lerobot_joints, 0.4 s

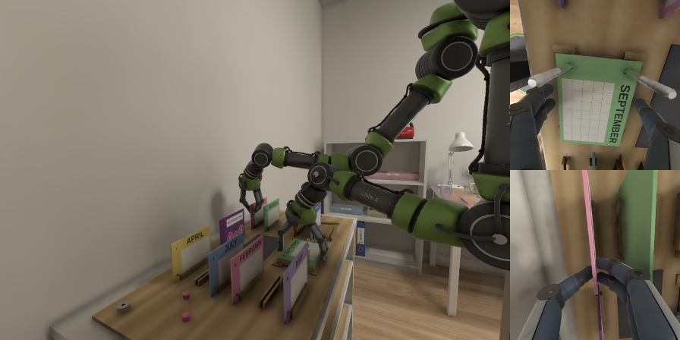R joints -19 32 68 -20 -65 -161, 698 -67 90, 0 -14 -99, -100 0 0, 0, tips 0 -8 144, 12 8 146, -12 8 146. L joints -24 -8 113 -17 -68 -155, 447 88 36, 0 0 -100, 100 0 0, 116, tips 0 67 146, 12 -67 147, -12 -66 147. Torso joints 644. Base. Camera 242 731 357, 48 -87 -11, -88 -48 -3
{"right_j1.pos": -18.6, "right_j2.pos": 32.3, "right_j3.pos": 68.0, "right_j4.pos": -19.8, "right_j5.pos": -64.6, "right_j6.pos": -161.2, "right_grip.pos": 0, "right_thumb_x.pos": 0.0, "right_thumb_y.pos": -7.8, "right_thumb_z.pos": 144.3, "right_index_x.pos": 11.5, "right_index_y.pos": 7.8, "right_index_z.pos": 146.0, "right_middle_x.pos": -11.5, "right_middle_y.pos": 7.8, "right_middle_z.pos": 145.7, "left_j1.pos": -24.4, "left_j2.pos": -8.4, "left_j3.pos": 113.2, "left_j4.pos": -16.7, "left_j5.pos": -68.4, "left_j6.pos": -154.6, "left_grip.pos": 92, "left_thumb_x.pos": 0.0, "left_thumb_y.pos": 67.0, "left_thumb_z.pos": 146.0, "left_index_x.pos": 11.5, "left_index_y.pos": -66.6, "left_index_z.pos": 146.9, "left_middle_x.pos": -11.5, "left_middle_y.pos": -65.6, "left_middle_z.pos": 146.8, "t1.pos": 643.8, "forward.pos": 0.0, "left.pos": 0.0, "turn_left.pos": 0.0}

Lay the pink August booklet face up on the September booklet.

{"right_j1.pos": -18.6, "right_j2.pos": 32.4, "right_j3.pos": 69.3, "right_j4.pos": -19.5, "right_j5.pos": -65.8, "right_j6.pos": -161.8, "right_grip.pos": 0, "right_thumb_x.pos": 0.0, "right_thumb_y.pos": 6.7, "right_thumb_z.pos": 137.6, "right_index_x.pos": 11.5, "right_index_y.pos": -4.9, "right_index_z.pos": 140.3, "right_middle_x.pos": -11.5, "right_middle_y.pos": -3.7, "right_middle_z.pos": 140.4, "left_j1.pos": -28.9, "left_j2.pos": -8.5, "left_j3.pos": 121.2, "left_j4.pos": -20.9, "left_j5.pos": -71.2, "left_j6.pos": -154.5, "left_grip.pos": 93, "left_thumb_x.pos": 0.0, "left_thumb_y.pos": 68.0, "left_thumb_z.pos": 146.0, "left_index_x.pos": 11.5, "left_index_y.pos": -66.8, "left_index_z.pos": 147.0, "left_middle_x.pos": -11.5, "left_middle_y.pos": -66.0, "left_middle_z.pos": 146.4, "t1.pos": 643.8, "forward.pos": 0.0, "left.pos": 0.0, "turn_left.pos": 0.0}
